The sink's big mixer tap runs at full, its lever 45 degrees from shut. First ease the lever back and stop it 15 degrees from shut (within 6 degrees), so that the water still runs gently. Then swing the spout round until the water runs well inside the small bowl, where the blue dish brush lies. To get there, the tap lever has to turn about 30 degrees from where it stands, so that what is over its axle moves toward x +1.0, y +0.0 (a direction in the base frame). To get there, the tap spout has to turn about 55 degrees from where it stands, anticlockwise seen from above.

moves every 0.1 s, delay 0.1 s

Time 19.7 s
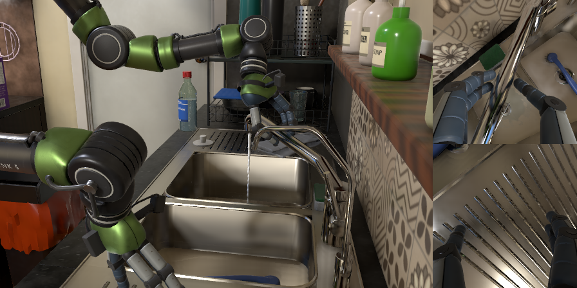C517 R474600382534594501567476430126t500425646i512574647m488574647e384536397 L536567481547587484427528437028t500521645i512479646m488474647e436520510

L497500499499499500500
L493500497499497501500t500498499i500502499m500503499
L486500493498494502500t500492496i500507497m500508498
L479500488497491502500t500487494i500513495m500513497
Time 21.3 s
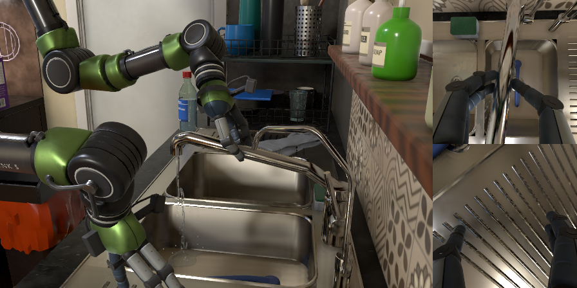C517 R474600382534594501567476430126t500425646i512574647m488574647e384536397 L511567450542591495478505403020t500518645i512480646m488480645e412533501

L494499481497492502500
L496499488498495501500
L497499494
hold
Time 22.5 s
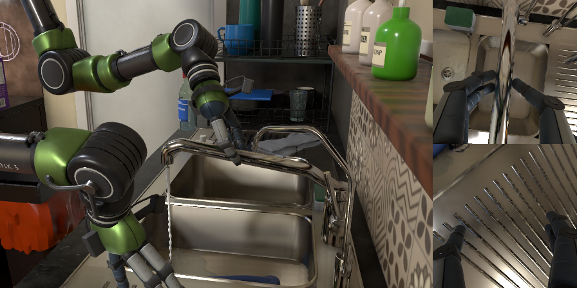C517 R474600382534594501567476430126t500425646i512574647m488574647e384536397 L508565445541591496486502401026t500520645i512477646m488477646e411533500

L467458511t500514500i500489500m500487500
L459455515t500521500i500481500m500480500
L455459518t500526500i500475500m500474500
L456467520i500482500m500483500
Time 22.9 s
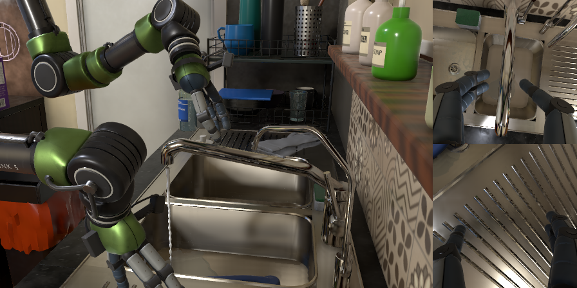C517 R474600382534594501567476430126t500425646i512574647m488574647e384536397 L496551449542591496486502401064t500541645i512460647m488458646e404536502

L465478517m500491500
L475487513t500504500
L486493508
Li500499500
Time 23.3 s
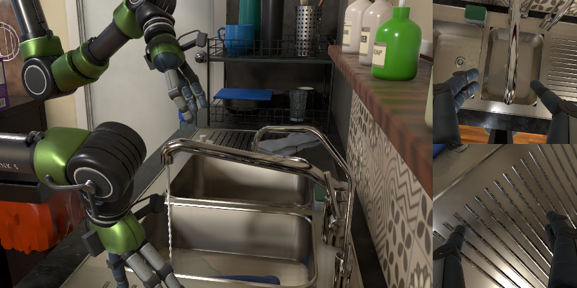C517 R474600382534594501567476430126t500425646i512574647m488574647e385536397 L487545453542591496486502401084t500551645i512450647m488450646e399538505

L497499502
hold
hold
hold
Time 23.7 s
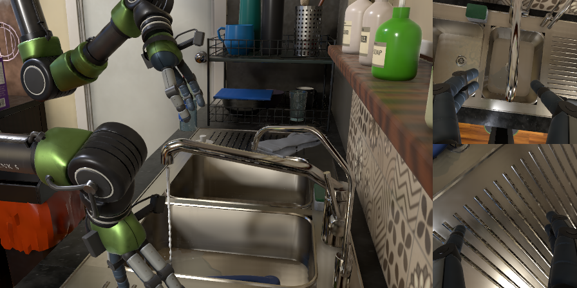C517 R474600382534594501567476430126t500425646i512574647m488574647e385536397 L486545454541591496486502401084t500551645i512450647m488450646e398538505

hold
hold
hold
hold
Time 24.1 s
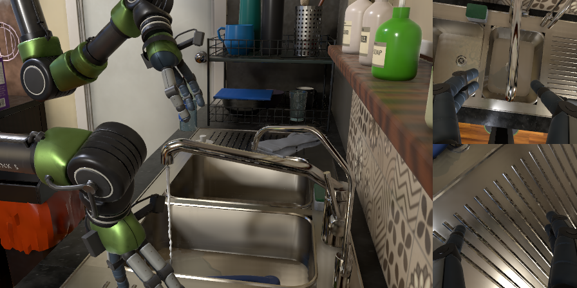C517 R474600382534594501567476430126t500425646i512574647m488574647e385536397 L486545454541591496486502401084t500551645i512450647m488450646e398538505

hold
hold
hold
hold
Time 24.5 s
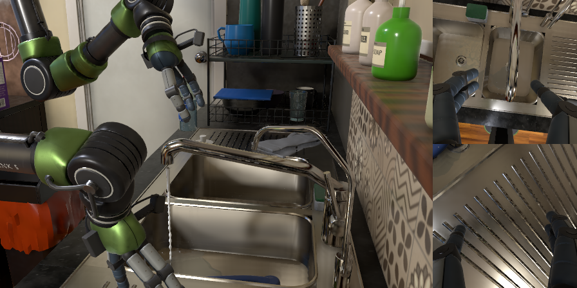C517 R474600382534594501567476430126t500425646i512574647m488574647e385536397 L486545454541591496486502401084t500551645i512450647m488450646e398538505

hold
hold
hold
hold
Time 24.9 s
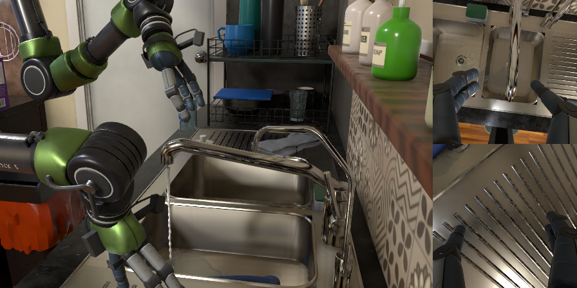C517 R474600382534594501567476430126t500425646i512574647m488574647e385536397 L486545454541591496486502401084t500551645i512450647m488450646e398538505

done
